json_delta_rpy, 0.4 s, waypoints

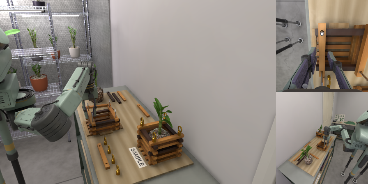R 529 -2 924, 0 0 -100, 100 -1 0, 30. Base. Camera 396 -921 1454, 37 84 -41, 92 -39 2

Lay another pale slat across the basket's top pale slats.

{"arm": {"position": {"x": 25.2, "y": 29.5, "z": 80.6}, "rotation": {"roll": 0.0, "pitch": 0.1, "yaw": 0.0}}, "base": {"forward": -0.1, "left": 0.0, "turn_left": 0.0}}
